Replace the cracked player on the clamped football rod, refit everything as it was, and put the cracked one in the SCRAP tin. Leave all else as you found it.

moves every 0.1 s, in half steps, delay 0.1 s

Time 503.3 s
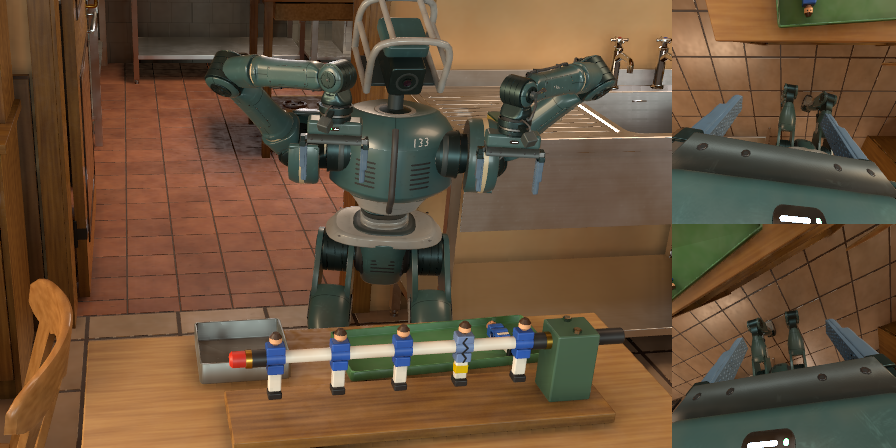C523 R505679726500600501400500502110e446636771 L598683737500600501400500503110e650634791

hold
R500496500 L500496500
R500484500e500484500 L500484500e500484500
R500468500e500466500 L500468500e500466500
R500454500e500456500 L500454500e500456500
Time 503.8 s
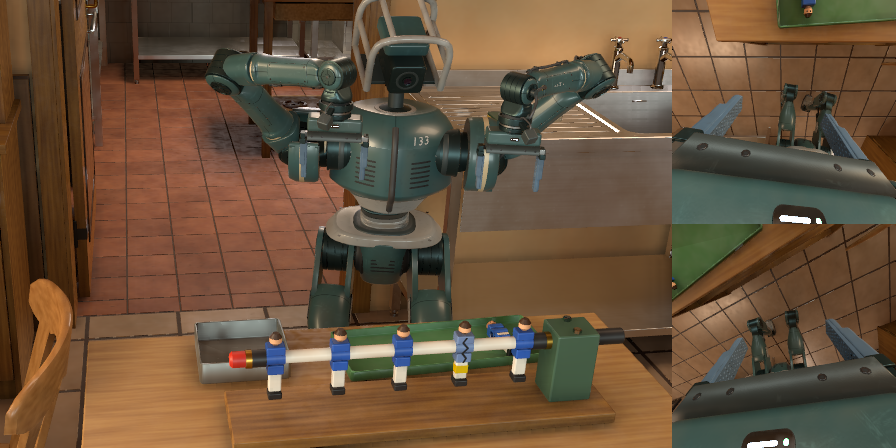C523 R505675726500600501400500502110e446632771 L598680737500600501400500503110e650630791

R500446500e503454500 L500448500e499454502
R500448500e503456500 L500448500e499454502
R500456500e500458500 L500456500e500456500
R500460500e500458500 L500460500e500458500
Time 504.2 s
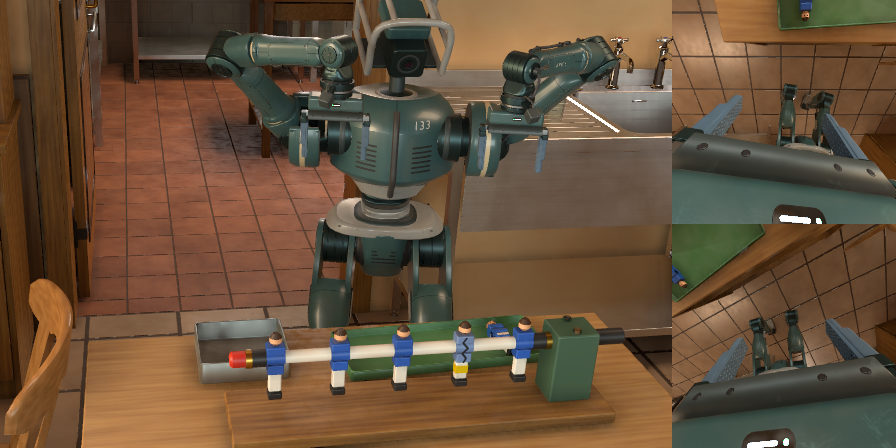C523 R505664727500600501400500502110e447623771 L598669737500600501400500503110e649620791

R500460500e500458500 L500460500e500458500
R500458500e500458500 L500458500e500458500
R500460500e500458500 L500460500e500458500
R500466500e498460499 L500466500e501460498
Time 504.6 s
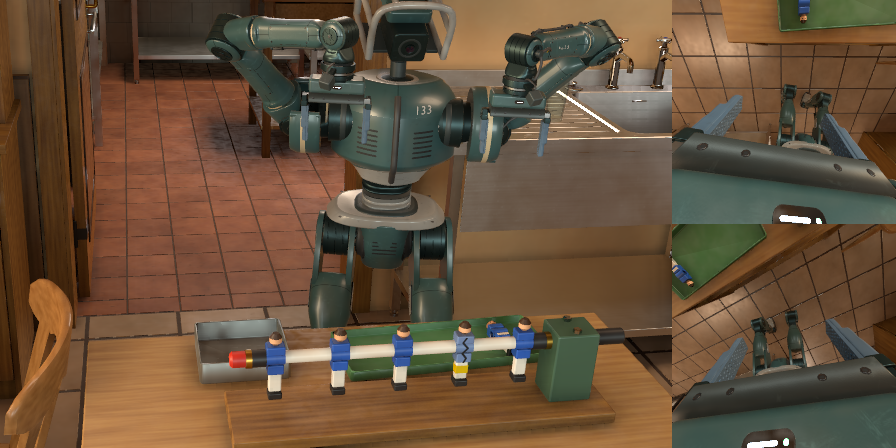C523 R505655726500600501400500502110e447613771 L598660737500600501400500503110e649611791

R500478500e496466499 L500476500e504468498
R500490500
hold
hold
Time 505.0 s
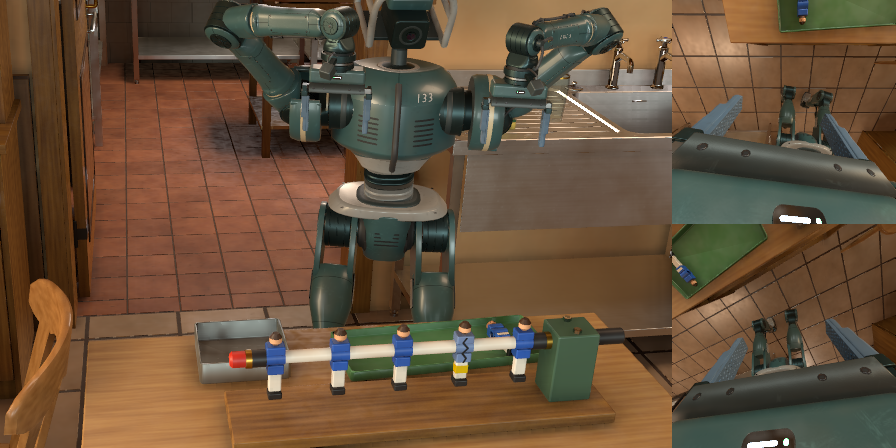C523 R505652727500600501400500502110e446609771 L598657737500600501400500503110e650607791

hold
hold
B501499502
B507496511
B518492525
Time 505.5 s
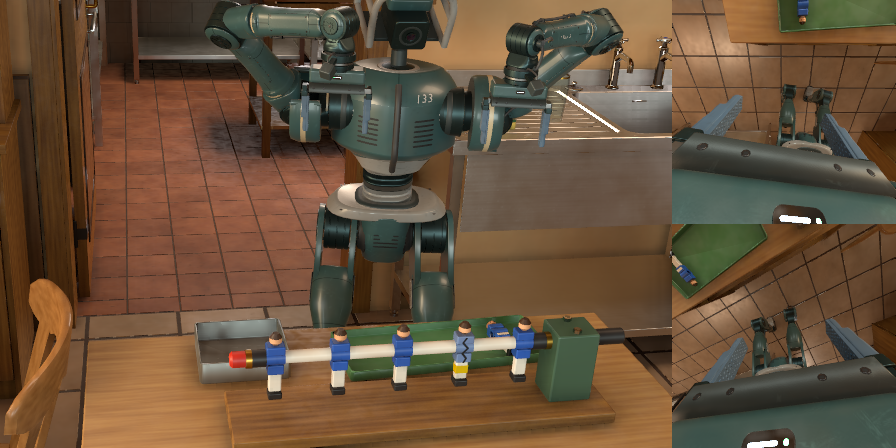C523 R506652726500600501400500501110e446609769 L598657737500600501400500502110e650607791

B530487541
B539483554
B546480563
B550479569
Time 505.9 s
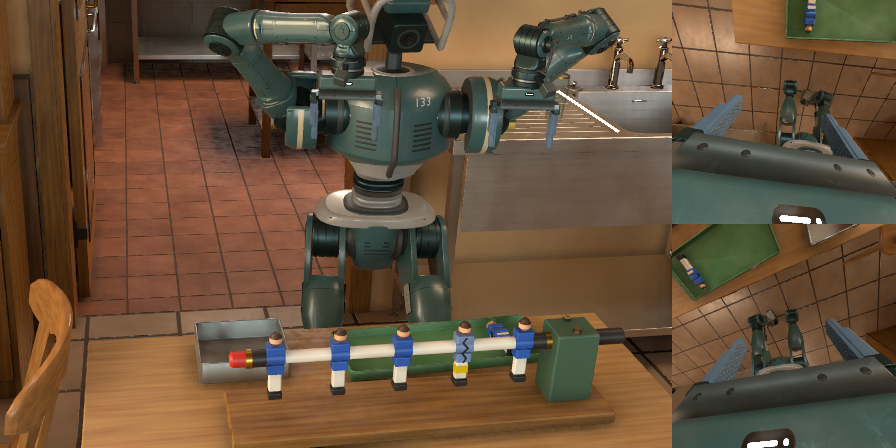C523 R513652709500600501401500488110e449609740 L603657732500600501401500489110e647607792

B551479571
B549479569
B545481563
B538484553
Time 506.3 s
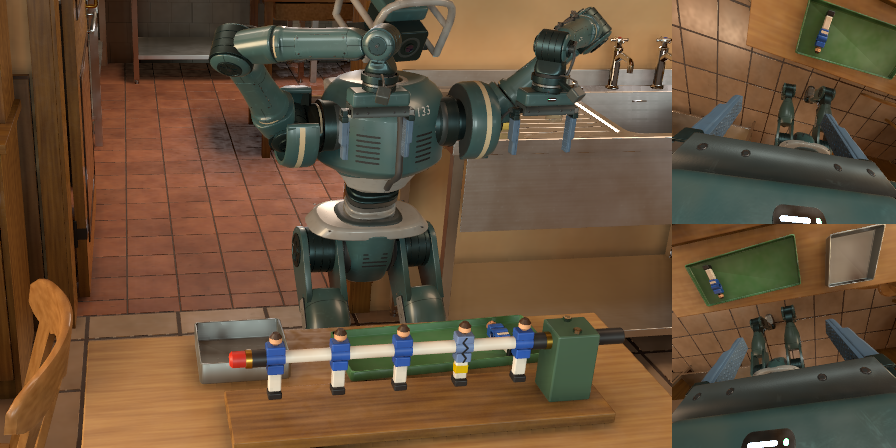C523 R528652683499600501405500468110e459609701 L612657725500600501405500469110e642607793

B528488540
B517492525
hold
hold
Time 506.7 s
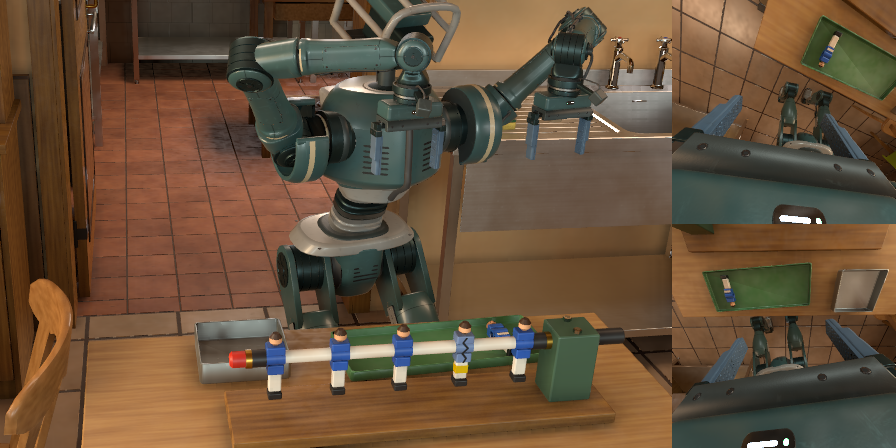C523 R539652671499600501409500458110e466609686 L617657722500600501409500459110e641607793

hold
R500500500
hold
hold
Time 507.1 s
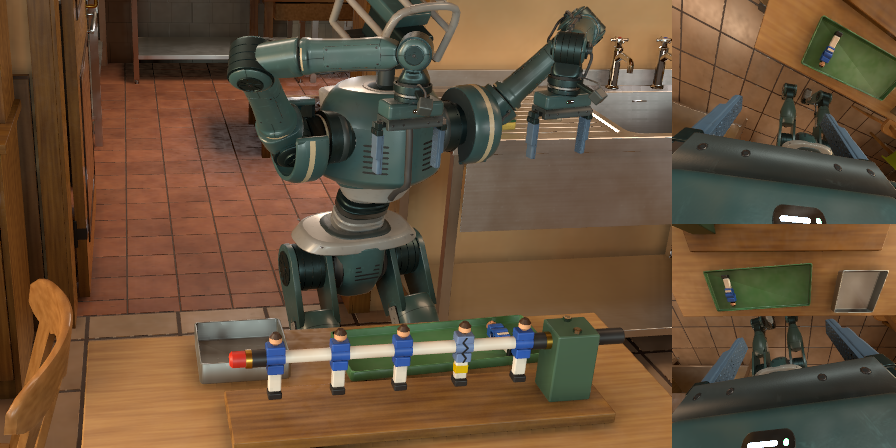C523 R538652672499600501409500458110e466609687 L617657722500600501409500459110e641607793

hold
hold
R500500487500506497500
R498500460499520494500e494516485
R492502423500538490500e491534473
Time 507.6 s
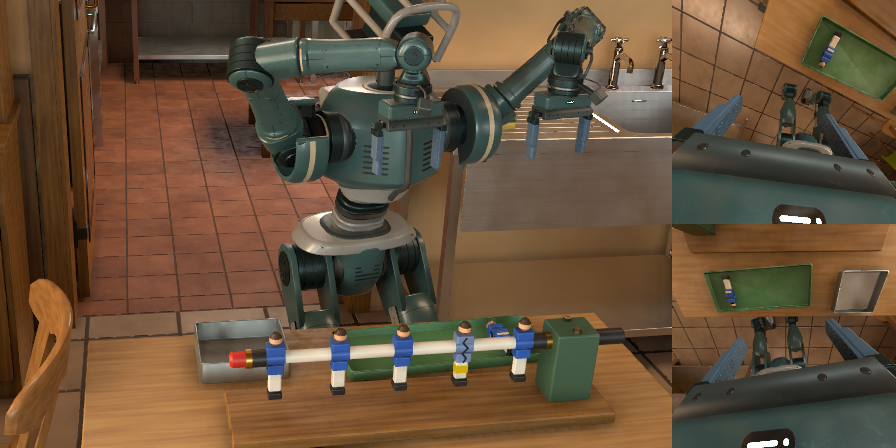C523 R538652670501600500408501462110e465611685 L617657722500600501409500459110e641607793

R480508386501558486500e483550464
R458520354501576483500e476564459
R429538334504592485500e471574460
R394562327506604489500e465580463
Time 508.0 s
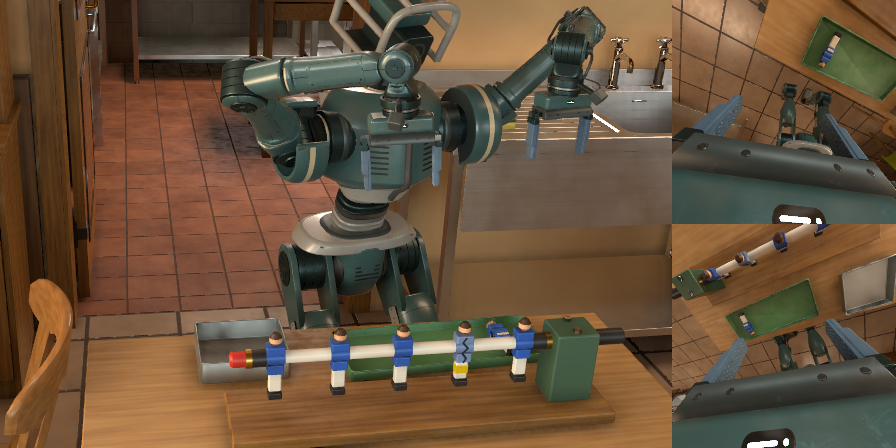C523 R532655644511599498401511508110e461624677 L617657722500600501409500459110e641607793

R362584335508610496500e462584471
R336600358510610503500e462582478
R325604390511602509500e464572487
R333598424509590512500e465562493
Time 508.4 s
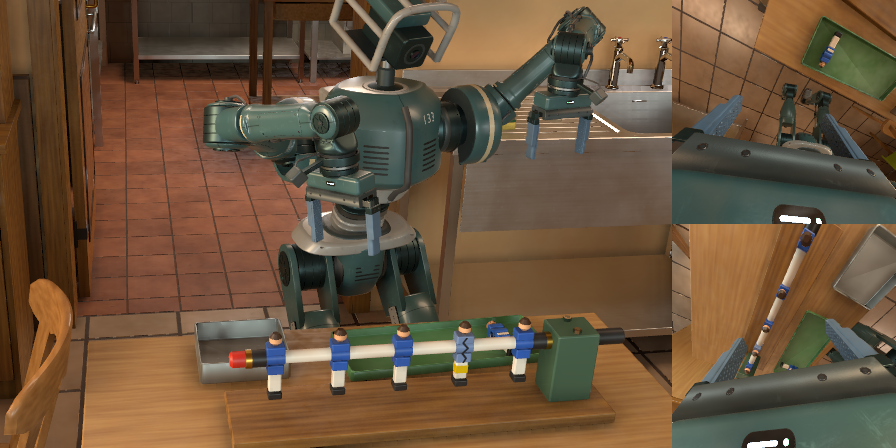C523 R502673612510600497437508577110e453640672 L617657722500600501409500459110e641607793

R360580455507572513500e472546501
R402554477504548511500e480532500
R449528491502524507500e491518498
R484508498e497504500
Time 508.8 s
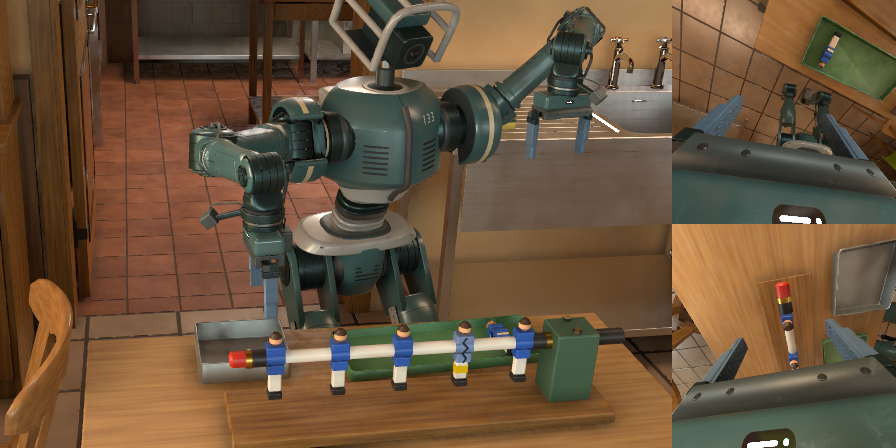C523 R475688603501600500478500598110e449648672 L617657722500600501409500459110e641607793

hold
hold
hold
hold
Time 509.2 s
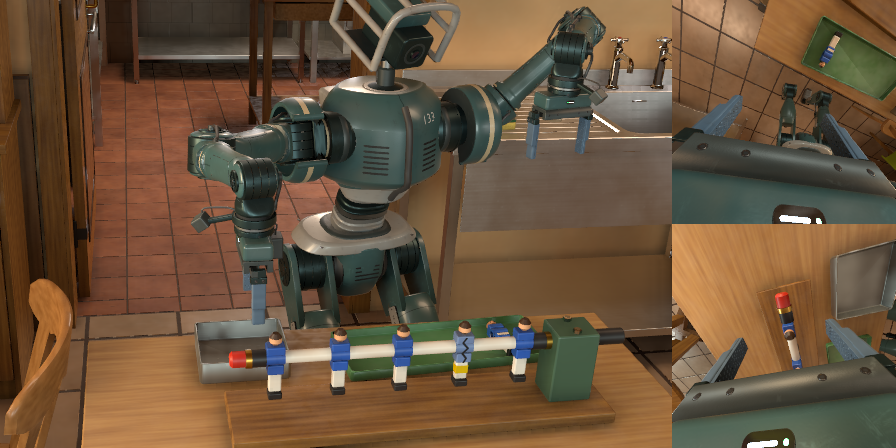C523 R475689603500600500479500598110e449648672 L617657722500600501409500459110e641607793

hold
hold
R502500501
hold
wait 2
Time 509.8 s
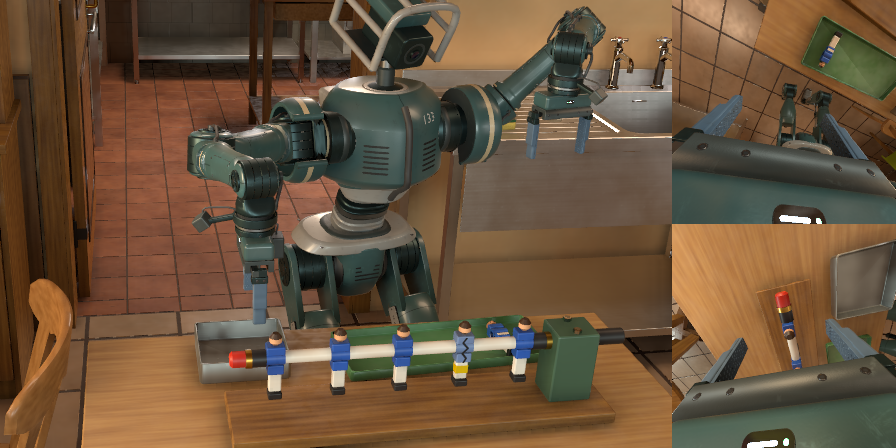C523 R475689603500600500479500598110e449648672 L617657722500600501409500459110e641607793

R493516499500500500460
R484536498500500500460
R474560498500502500460
R470578497500502500460
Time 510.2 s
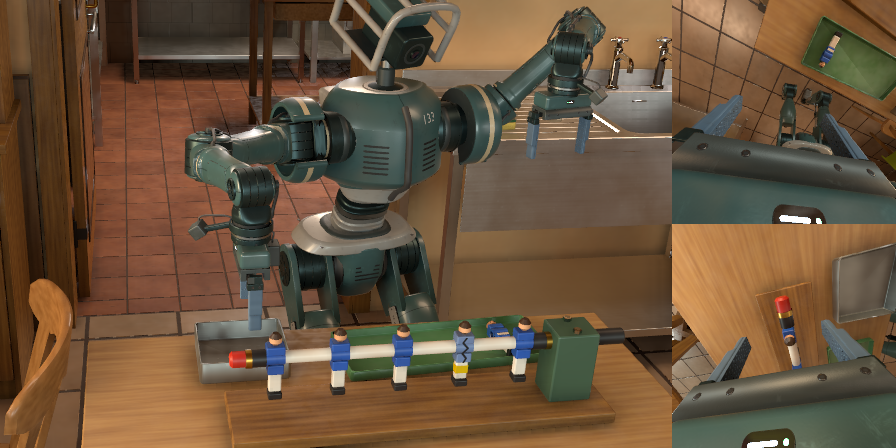C523 R472696603500600500479500598090e446651673 L617657722500600501409500459110e641607793

R474582498500500500460
R484576498499500502465
R493566499
R497554500500500500500
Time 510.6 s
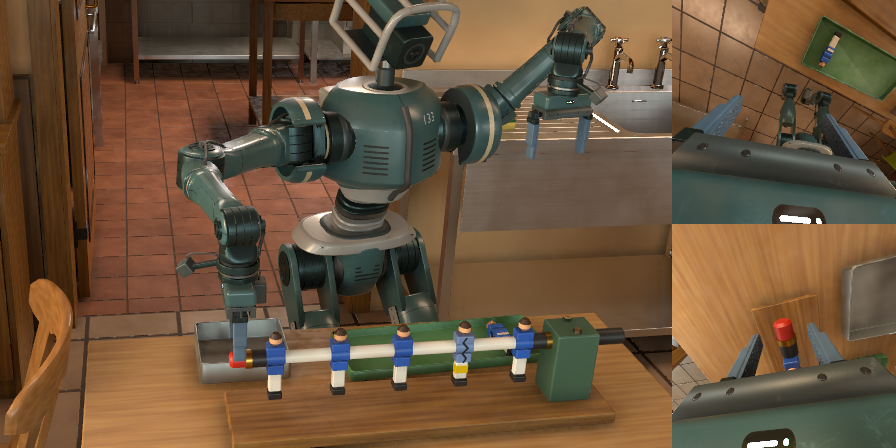C523 R468712602499600500480500598054e444657674 L617657722500600501409500459110e641607793

R500534500
R500516500
hold
R500500500
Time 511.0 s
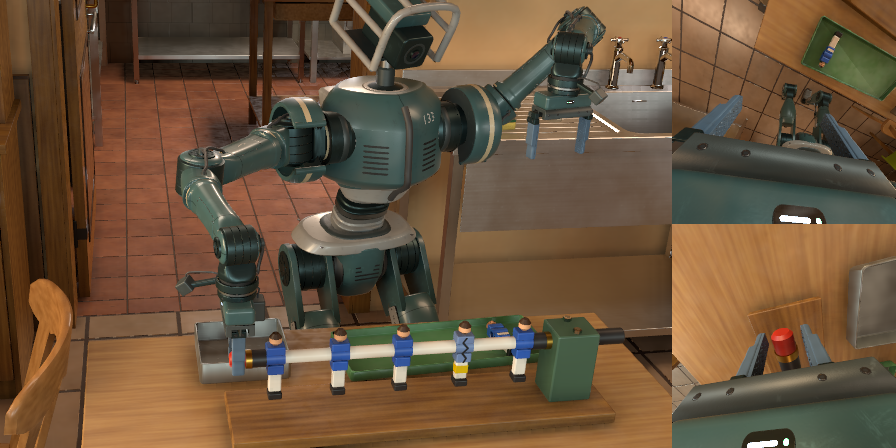C523 R468717602500600500480500598046e443659673 L617657722500600501409500459110e641607793

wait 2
R500496500
R498494499500500500460
R498496499500500500460
R501500498500500500460
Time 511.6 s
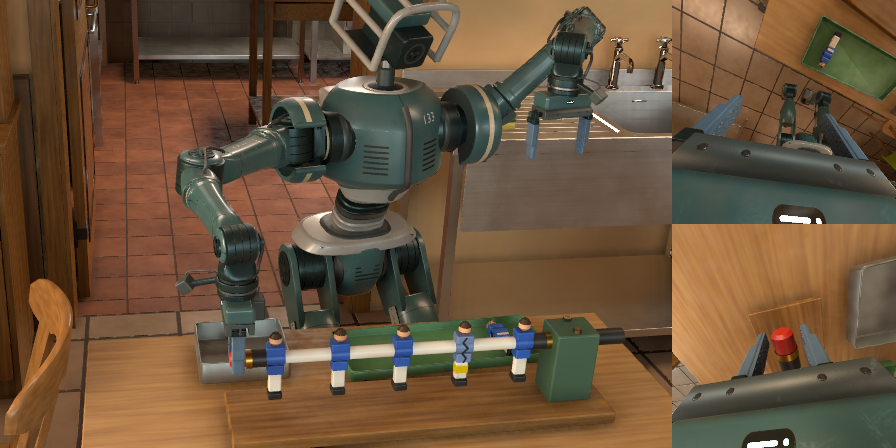C523 R468716602500600500480500598036e444659673 L617657722500600501409500459110e641607793

hold
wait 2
R499500502
R488500499
R475500496
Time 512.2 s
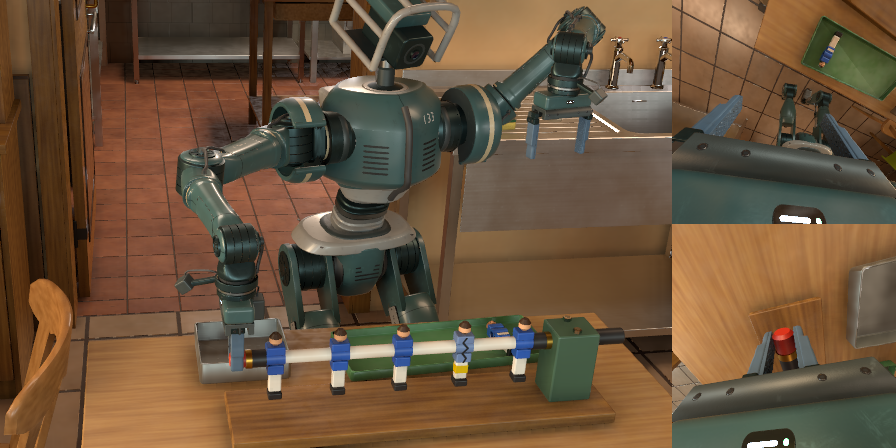C523 R468716602500600500479500598027e444659673 L617657722500600501409500459110e641607793

R459500491
R444500487
R461502492
R471500495
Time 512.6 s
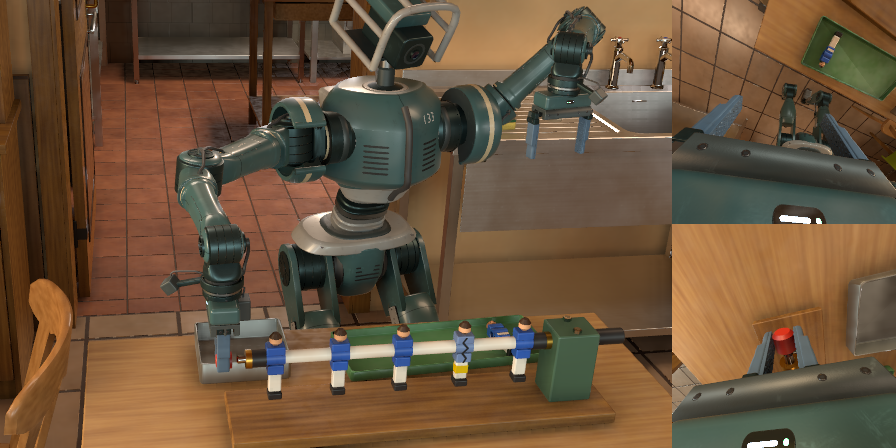C523 R460717600500600500480500598027e443659674 L617657722500600501409500459110e641607793

R482498497
hold
hold
hold
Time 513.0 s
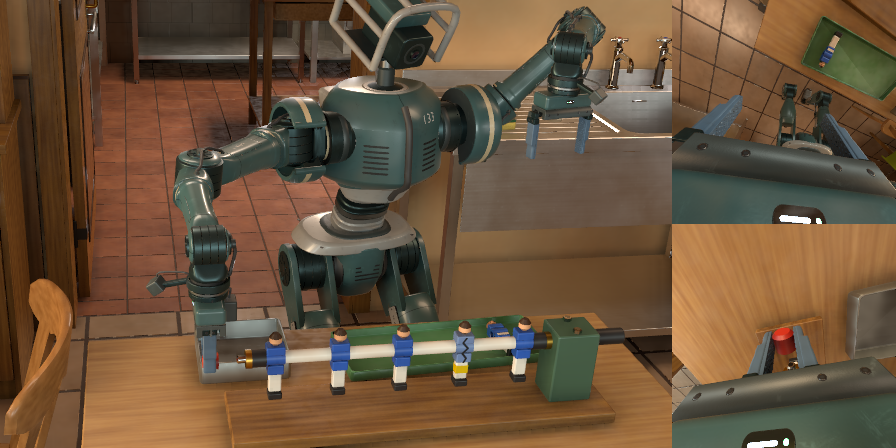C523 R457716600500600500480500598027e443659674 L617657722500600501409500459110e641607793

R499500514
R496502535
R500502563
R515504585501498498500
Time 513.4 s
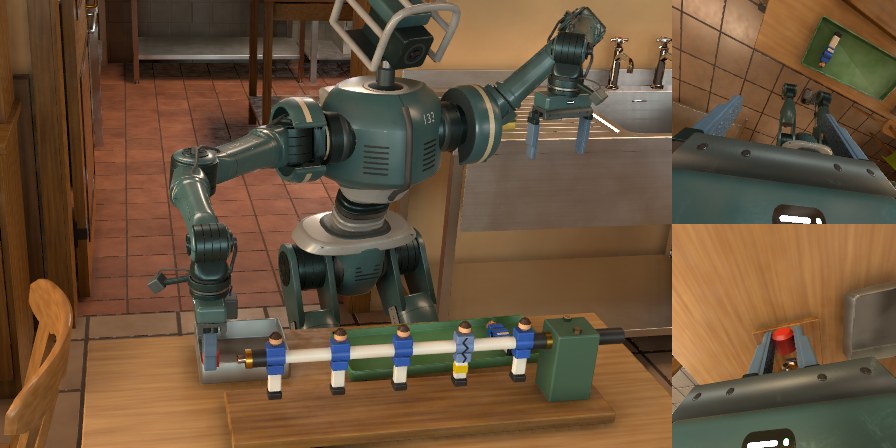C523 R456717605499600500480500598027e435660679 L617657722500600501409500459110e641607793

R546508591
R574512585501498498500e468498531
R594514575
R601514568501498498500
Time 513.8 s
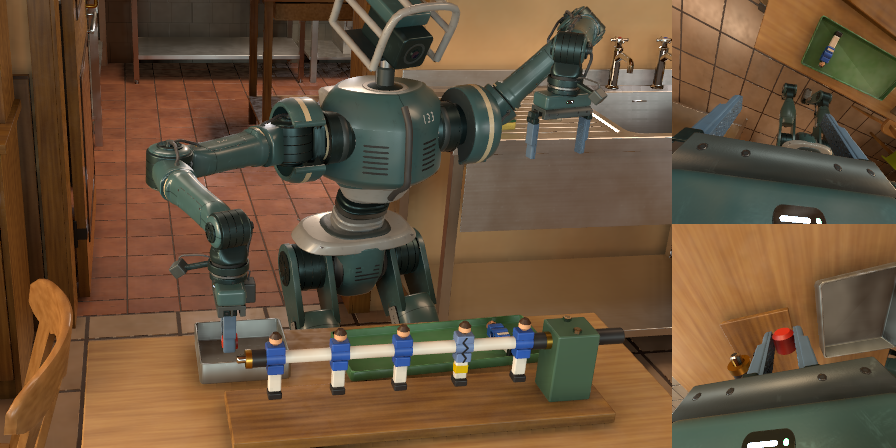C523 R467718623500600499478501598027e426660687 L617657722500600501409500459110e641607793

R604514565502496501500
R604514562
R604514562501498498500
R602514564501498498500e536494470
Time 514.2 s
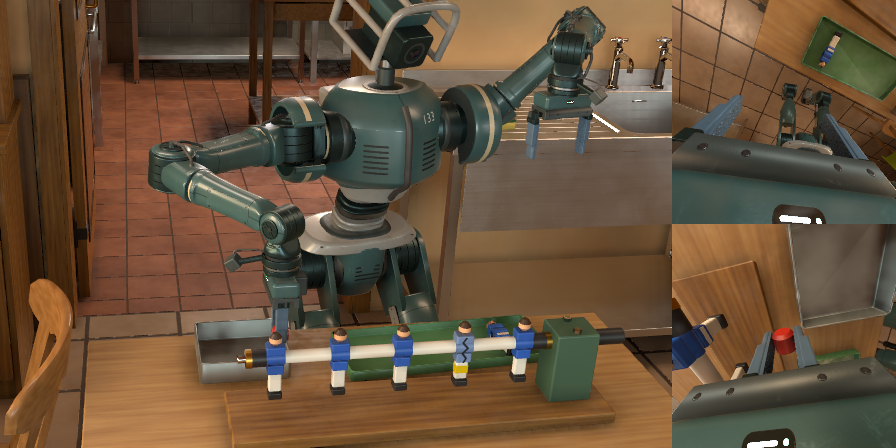C523 R489721637499600500476500597027e431660682 L617657722500600501409500459110e641607793

R602514564501496498500e545492464
R599514561
R590514557
R577516547501498498500
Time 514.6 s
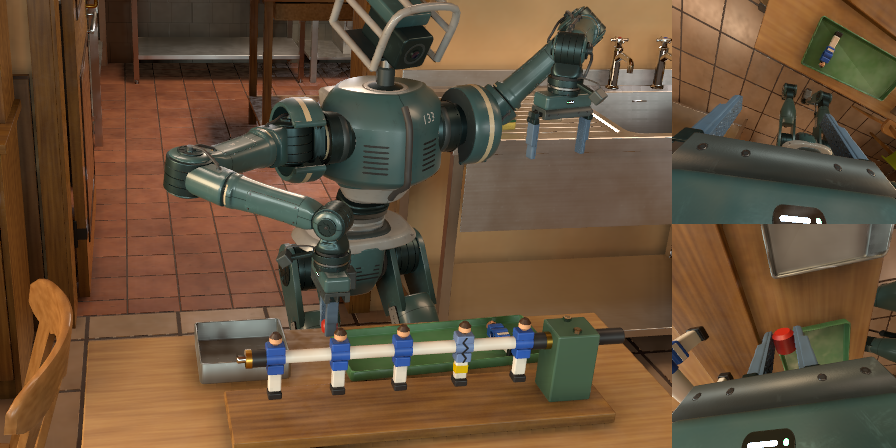C523 R511725651499600500475500597027e442660674 L617657722500600501409500459110e641607793

R550524531
R525530514
R506524505
R500514500
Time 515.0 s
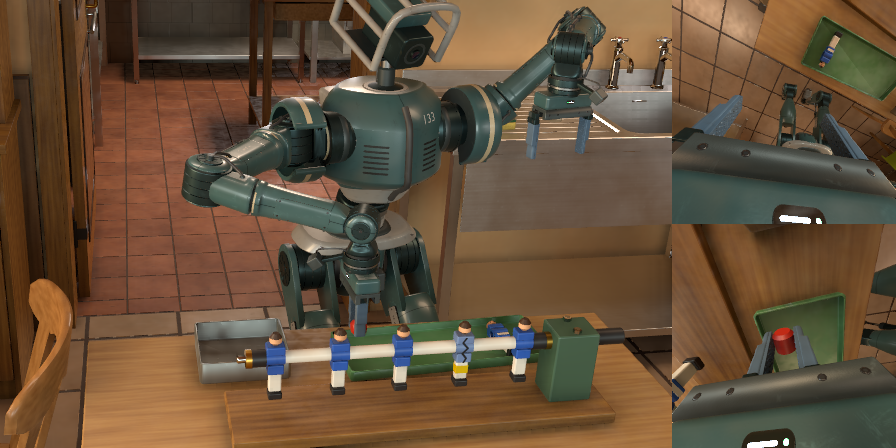C523 R520730657500600501474499596027e447662671 L617657722500600501409500459110e641607793

hold
hold
hold
R501510498
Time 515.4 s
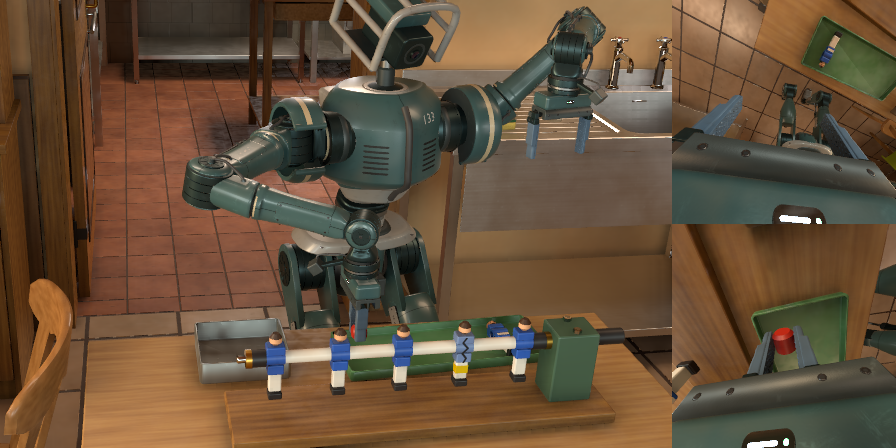C523 R520731656500600500474500596027e447662671 L617657722500600501409500459110e641607793

R500522497
R498540496
R499550494
R501550496
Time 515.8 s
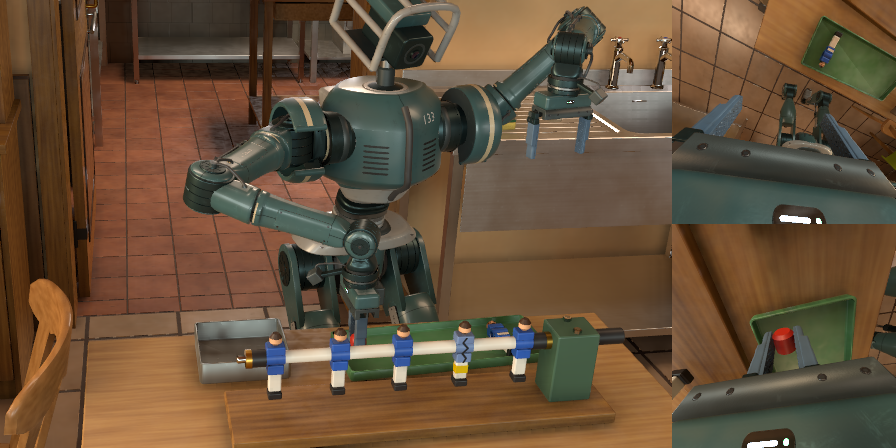C523 R520738656500600501474499597027e448665671 L617657722500600501409500459110e641607793

R501542498e508508496
R500530500
R500520500
R500512500
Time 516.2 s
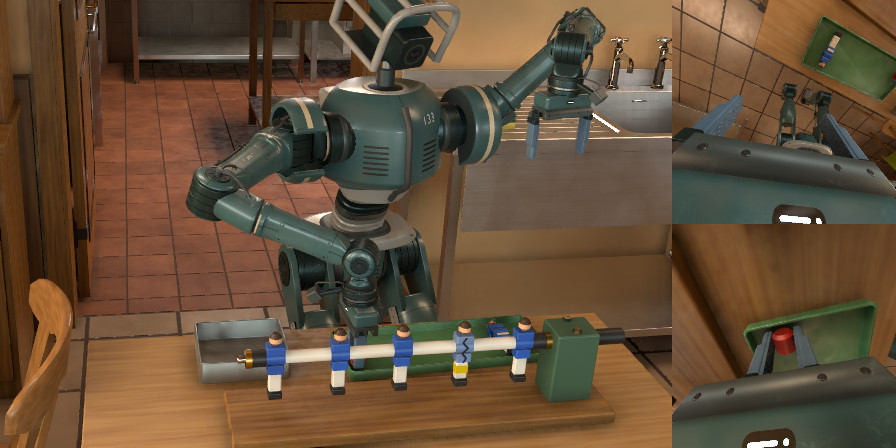C523 R520746655500600500474500597027e450667670 L617657722500600501409500459110e641607793

R500508500
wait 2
R500504500
R500500500
hold
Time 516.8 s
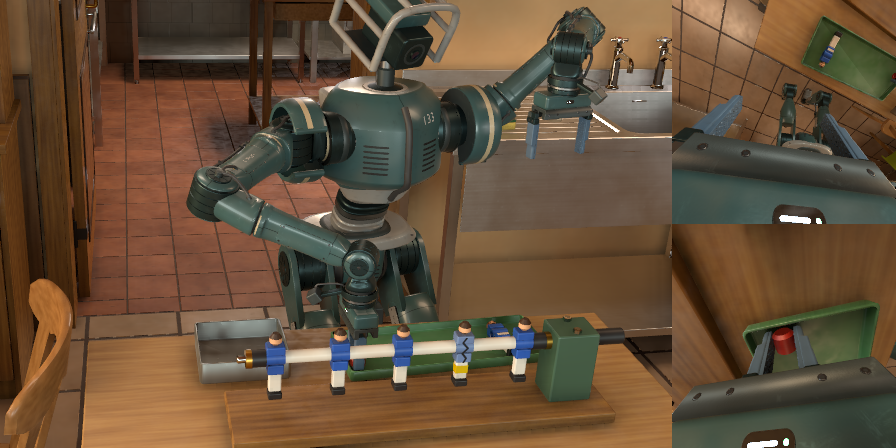C523 R520746655500600500474500596027e450667670 L617657722500600501409500459110e641607793

R500500500499500502513
hold
hold
hold
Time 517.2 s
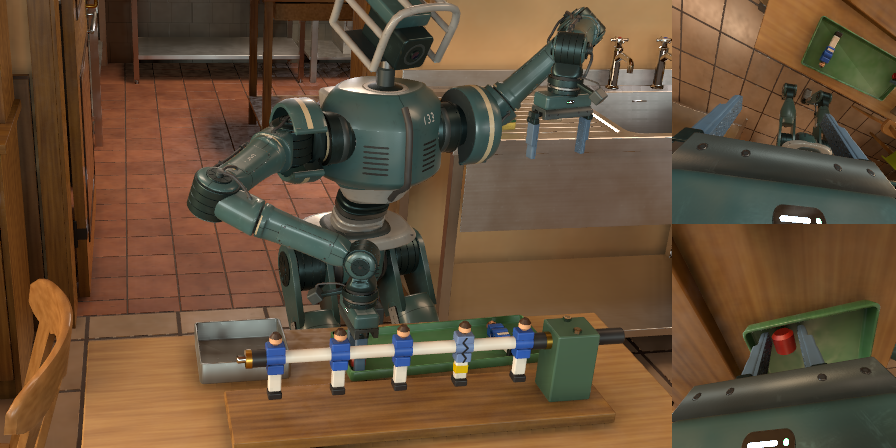C523 R520746655499600500474500597040e450667670 L617657722500600501409500459110e641607793

hold
hold
hold
R500482500500500500506
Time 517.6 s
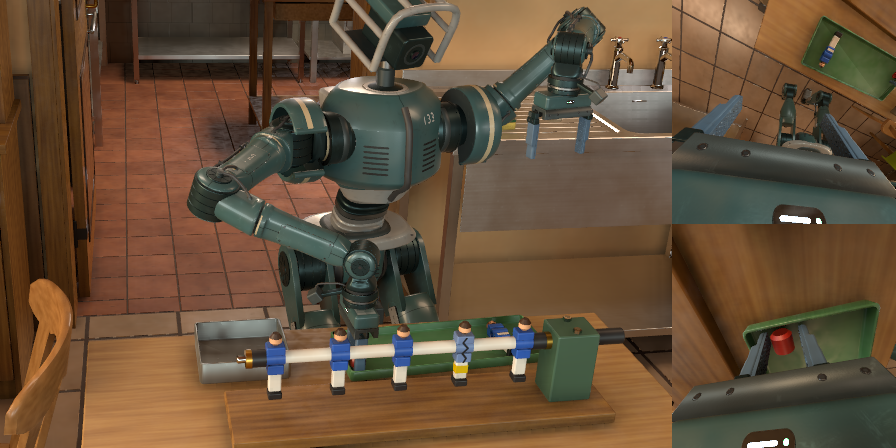C523 R520746655499600500474500597040e450667670 L617657722500600501409500459110e641607793

R497462498500500500508
R484434485
R469416468
R452414448500502500500
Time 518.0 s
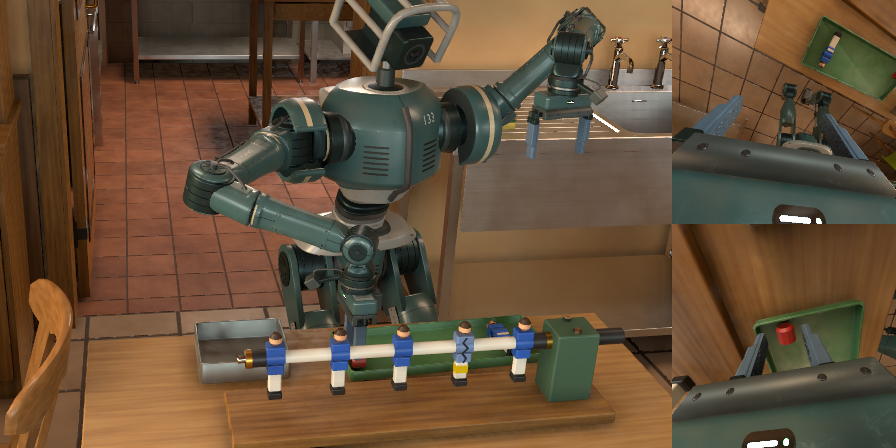C523 R516733652499600500474500596048e446662672 L617657722500600501409500459110e641607793

R437422431
R429426425500502500500
R427426424500502500500
R427426424500504500500e486474512
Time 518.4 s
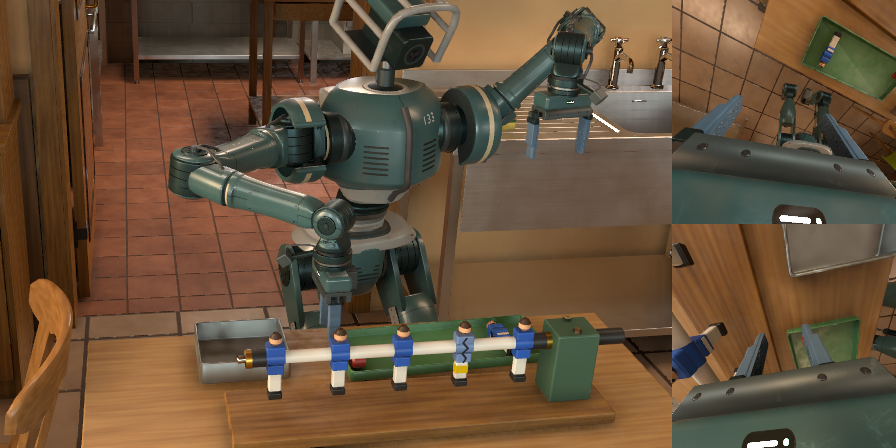C523 R502716637500600500475500597048e439658677 L617657722500600501409500459110e641607793

R427428424
R427428424
R430428423499502502500
R430430423499504502500
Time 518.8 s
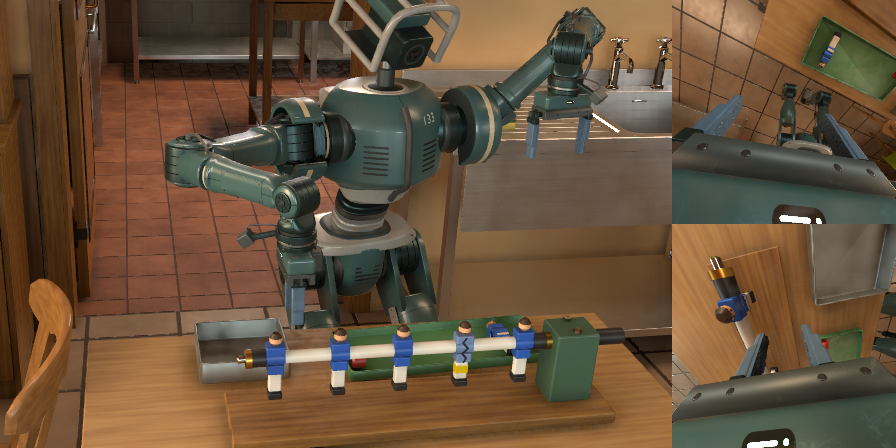C523 R487700620500600500477500597048e438653677 L617657722500600501409500459110e641607793

R431436426
R436466433499502502500
R448502442
R467540462
